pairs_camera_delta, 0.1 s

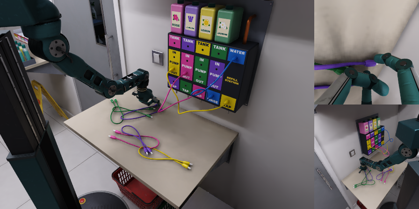R -14 0 1418, 53 51 68, 71 -71 -2, 38, tips 0 29 106, 23 13 153, -22 13 152. Base. Camera 1713, -2 -83 -56

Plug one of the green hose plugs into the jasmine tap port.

position x=+0 y=+6 z=+4 thumb thumb_x=+0 thumb_y=+0 thumb_z=-1 index index_x=+0 index_y=+0 index_z=+0 middle middle_x=+0 middle_y=+0 middle_z=+0
